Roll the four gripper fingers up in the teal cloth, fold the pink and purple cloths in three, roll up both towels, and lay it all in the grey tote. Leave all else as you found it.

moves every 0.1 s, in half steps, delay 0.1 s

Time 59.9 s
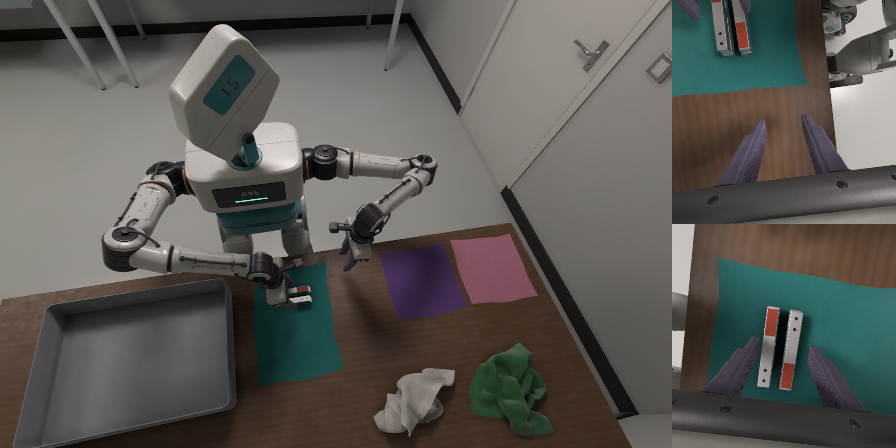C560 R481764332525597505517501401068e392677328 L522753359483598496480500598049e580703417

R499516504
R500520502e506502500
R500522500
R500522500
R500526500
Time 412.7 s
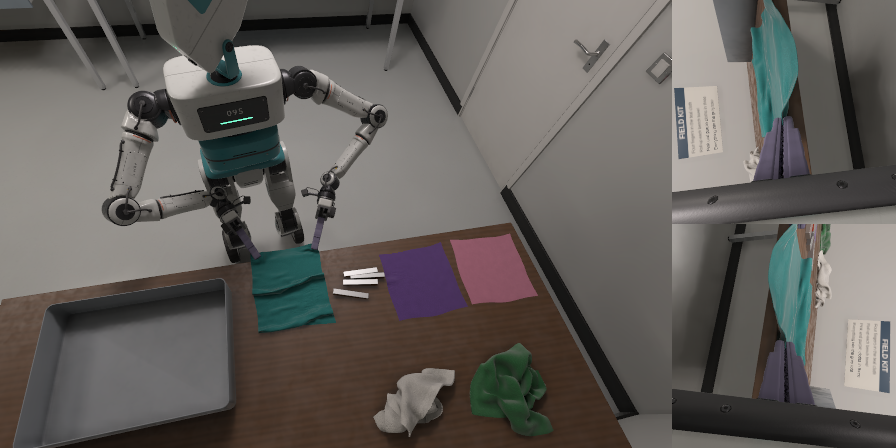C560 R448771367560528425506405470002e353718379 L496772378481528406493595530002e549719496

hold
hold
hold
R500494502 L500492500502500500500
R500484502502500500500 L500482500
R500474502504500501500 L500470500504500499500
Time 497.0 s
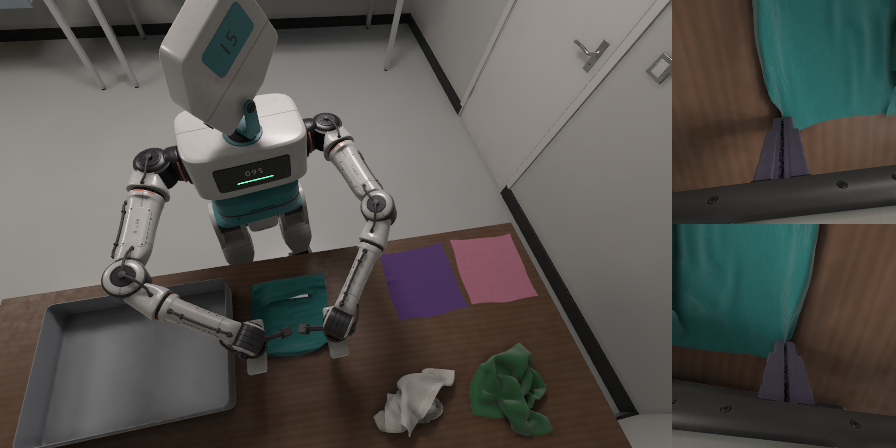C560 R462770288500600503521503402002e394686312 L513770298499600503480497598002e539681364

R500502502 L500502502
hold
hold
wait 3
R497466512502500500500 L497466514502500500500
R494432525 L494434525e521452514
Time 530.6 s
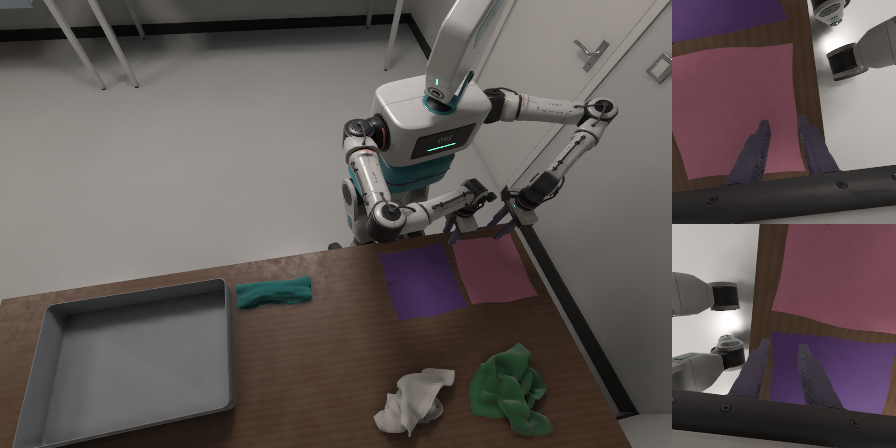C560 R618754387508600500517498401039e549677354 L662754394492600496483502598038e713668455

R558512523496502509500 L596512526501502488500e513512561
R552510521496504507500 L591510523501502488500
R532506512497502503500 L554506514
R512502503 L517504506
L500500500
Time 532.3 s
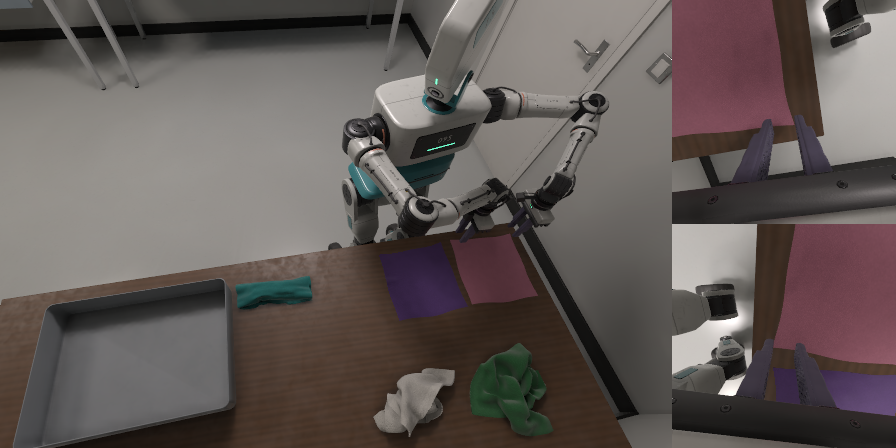C560 R631766391501600496514496401030e565685360 L682767399500600497485503599030e715675463

R501536502500500500500 L498536500
R502522500 L500524500
R500514500 L500514498
R498510500 L500510500
hold
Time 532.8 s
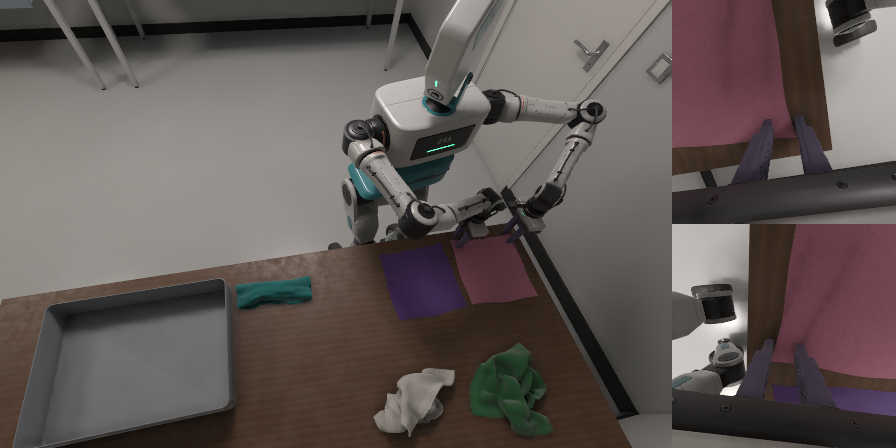C560 R631774392500600496515496401030e566688361 L682774399500600497485503599030e715677462

R500504500
R500504500500500500490 L500506500500500500490
hold
hold
hold
hold
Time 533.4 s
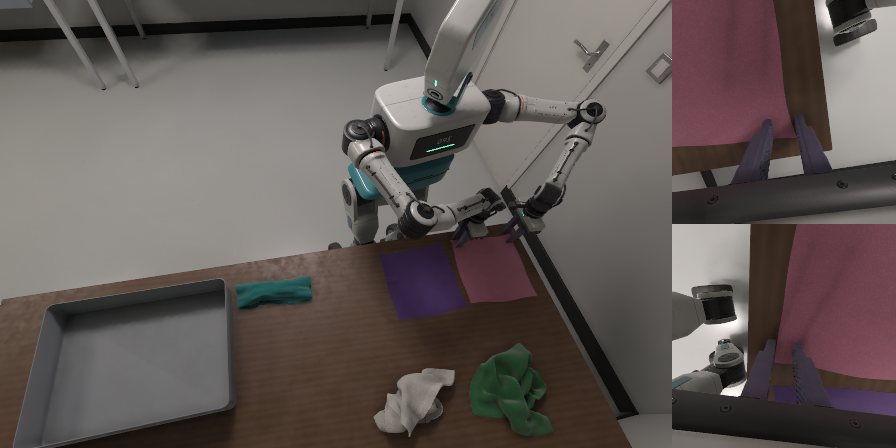C560 R631774392501600496514496401020e566688361 L682774399501600496485504599021e715677462

L500504502500500500497
hold
hold
R498504500500500500490 L502506500502500500491
hold
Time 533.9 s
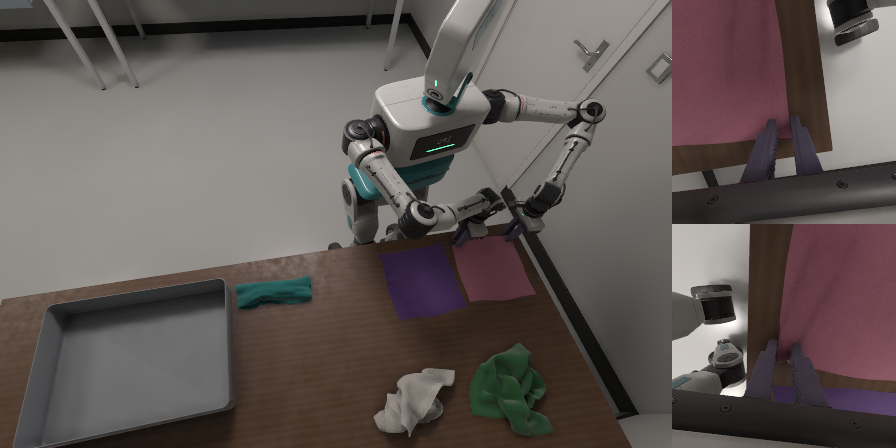C560 R631774392501600496515496401020e566688361 L682774399501600496485504599013e715677462

L502506500
hold
hold
hold
R500504500502500500495 L502506500500500500494
R500504500502500500495 L502506500500500500494
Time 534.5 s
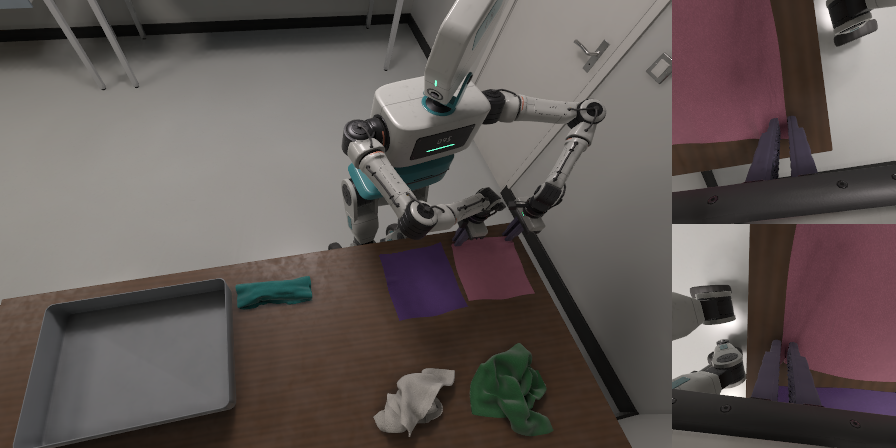C560 R631774392501600496515496401003e566688361 L682774399500600496486504599012e715677462

R498504500 L502506500500500500494
hold
hold
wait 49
R499500498 L502502499
R500484494 L503486495
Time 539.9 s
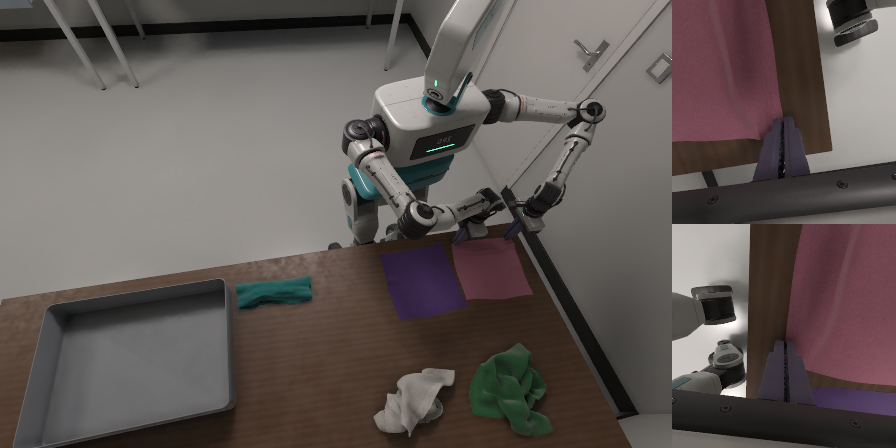C560 R631774392501600497515497401002e565688361 L682774399500600496486504599002e715678462

R500470492 L502470492500500500495
R500476494 L500474494
R500490498
hold
hold
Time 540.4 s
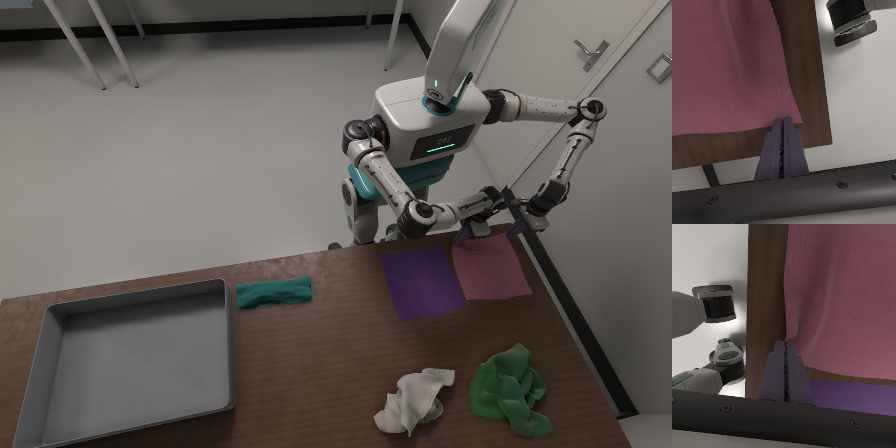C560 R631770390501600497514497401002e564685360 L682770398500600496486504599000e715676463

hold
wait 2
R500500500 L493502504500500500531
L486504507
L484504506500502500500
L486506505500502500532
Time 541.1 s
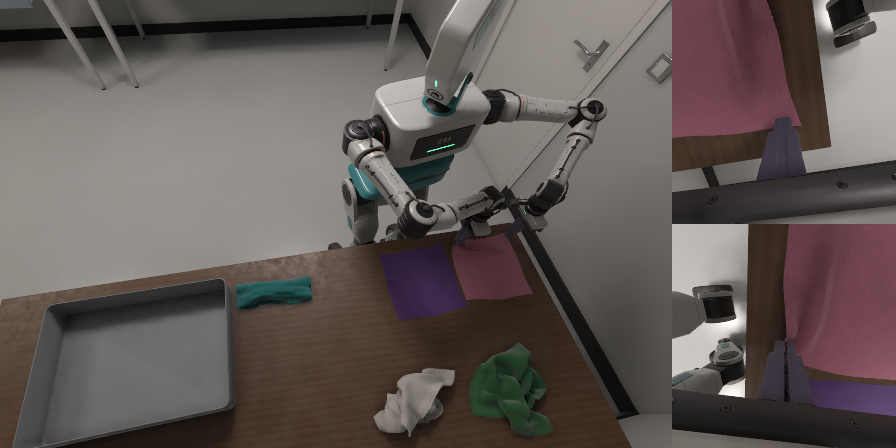C560 R631769390501600497515497401002e564685360 L680770399500600496486504599000e715676462

L491508504
L495510505
L497512503
L500514502
L500514500
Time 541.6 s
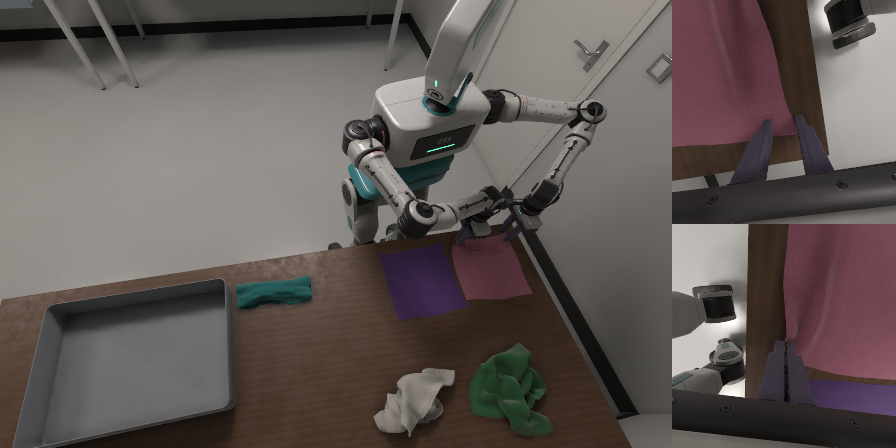C560 R631769390501600497515497401002e564685360 L678773400500600496486504599032e715678461

L500512498
hold
L500508500500500500493
hold
hold
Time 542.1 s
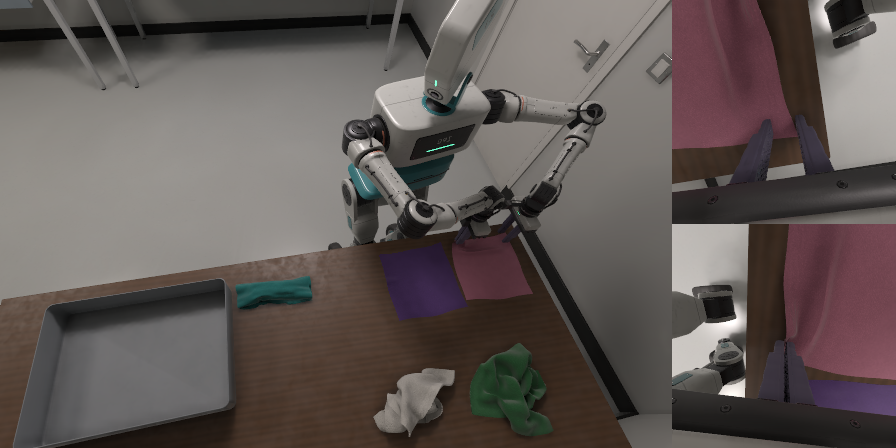C560 R631769390501600497515497401002e564685360 L678774400501600497486504599032e715678460

hold
hold
hold
L500506500498500501492
hold
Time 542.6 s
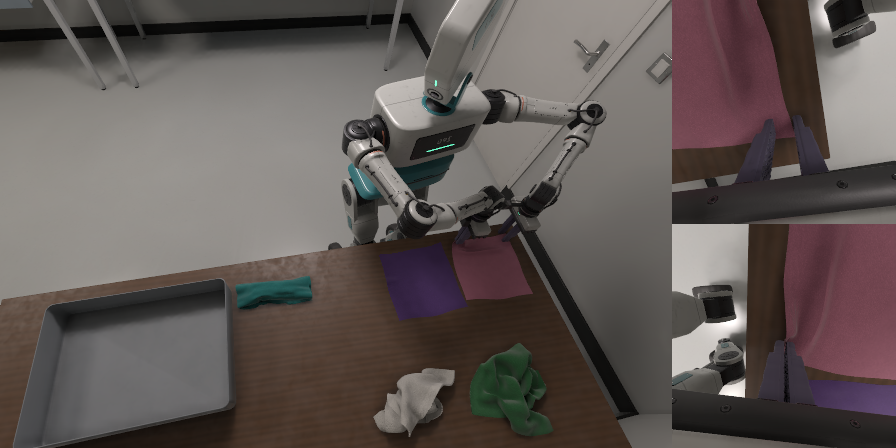C560 R631769390501600497515497401002e564685360 L678774400501600497486504599018e715678461

L500506500500500502494
L500506500500500500495
L500506500498500500496
hold
L500506500498500501494
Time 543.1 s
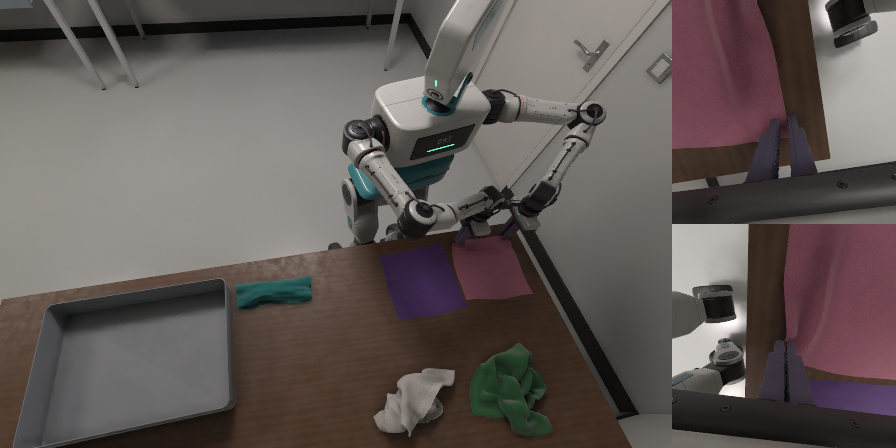C560 R631769390501600497515497401002e564685360 L678774400501600495486505599012e715678461

hold
hold
L502506500498500500495
L502506500496500499500
hold
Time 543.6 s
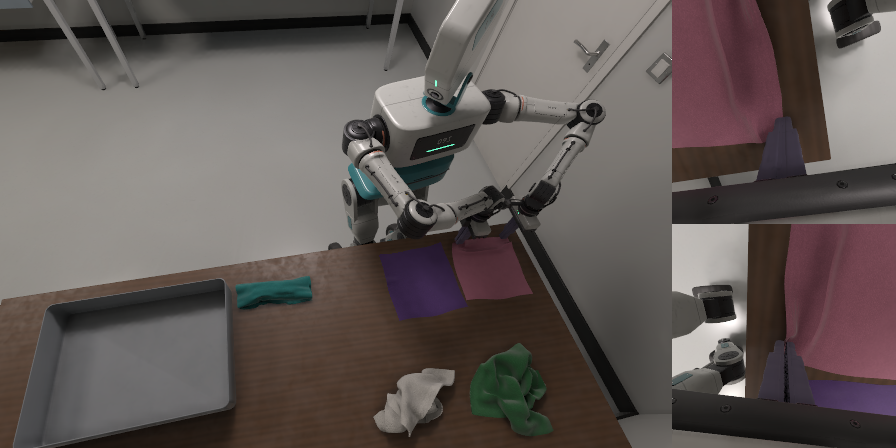C560 R631769390501600497515497401002e564685360 L678774400501600493486507599000e716678463

L502506500498500500500
L502506500498500500500
L500496498
L501478494
L502470492
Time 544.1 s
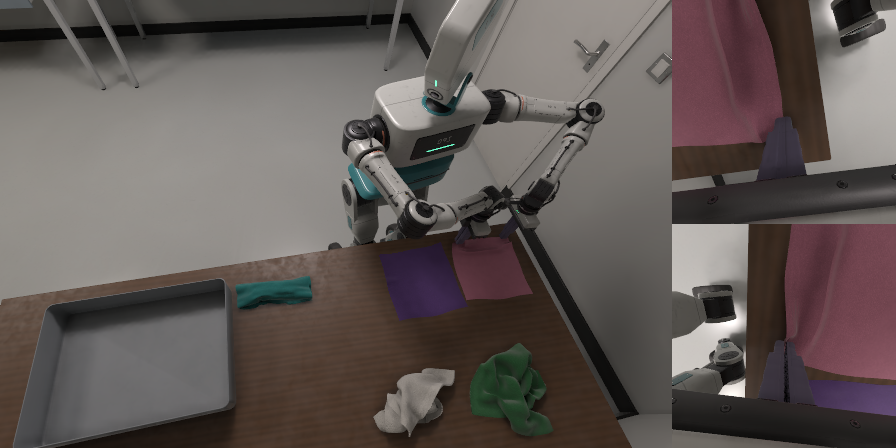C560 R631770390501600497515497401002e564685360 L678773399501600492486508599000e716678463

L501482496
hold
hold
L500502500502500500513
L498504500504500501527
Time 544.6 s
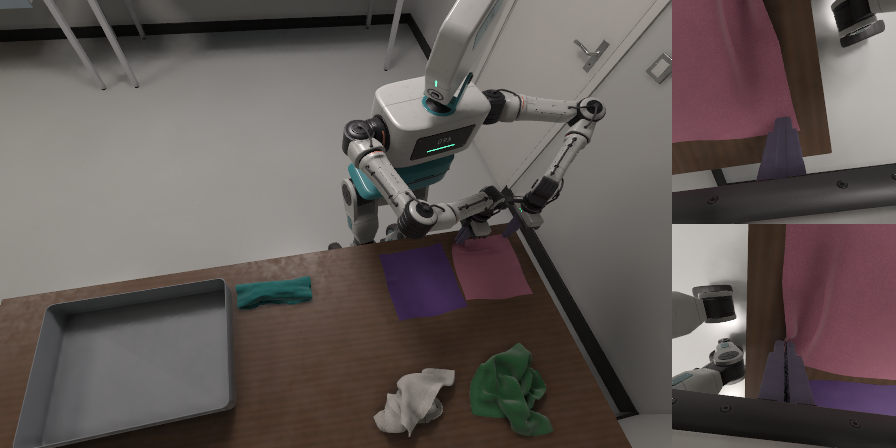C560 R631769390501600497515497401002e564685360 L678770398501600492486508599000e716677463

L498506500506500501500
L498506500506500501540
L500506500504500501500
L500508500
L500512500
